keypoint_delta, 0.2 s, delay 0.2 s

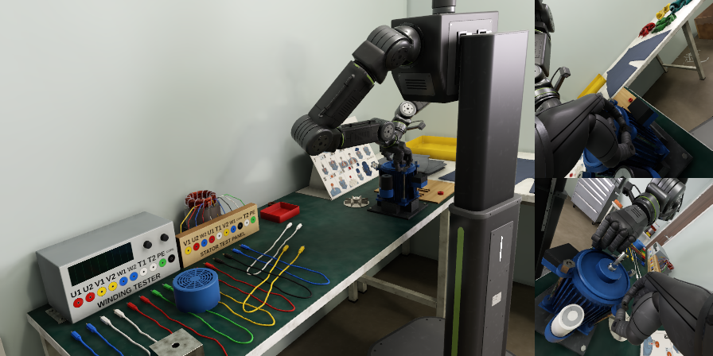R 434 460 1590, -6 100 -5, -73 -8 -67, 3, tips 16 28 89, 15 49 92, 5 37 57, -8 34 52, -18 33 47. L 440 460 1456, 7 100 7, -79 10 -61, 3, tips 14 -27 90, 15 -49 92, 5 -36 57, -8 -33 51, -18 -33 46. Base. Camera 627, -2 29 96, 100 8 0

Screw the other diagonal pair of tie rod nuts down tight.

R506499493494500498491500530t500509496i502487493m500500496r500500497l500500497 L498500510507500497507501464t502489495i502511494m500500497r500500498l500499498 B500500500
